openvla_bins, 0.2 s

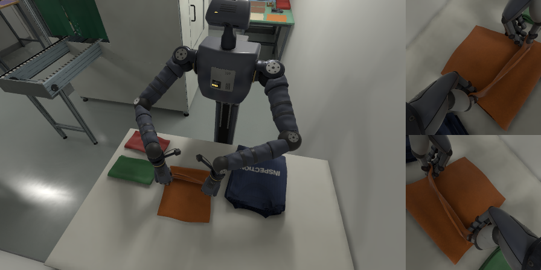R -168 219 1019, 10 27 96, 15 95 -29, 3, tips 15 36 125, 21 53 126, 4 54 125, -13 51 122, -28 53 110. L 30 258 981, 10 27 96, 51 -84 18, 0, tips 15 -46 123, 22 -55 126, 3 -50 125, -13 -51 122, -28 -52 110. Base. Camera 1767, -1 -66 -75

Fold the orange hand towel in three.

128 128 128 128 128 128 88 127 105 133 129 143 130 128 139 129 128 139 128 129 139 127 128 128 128 128 128 128 90 126 154 133 129 110 130 127 115 128 128 118 128 128 116 128 128 128 128
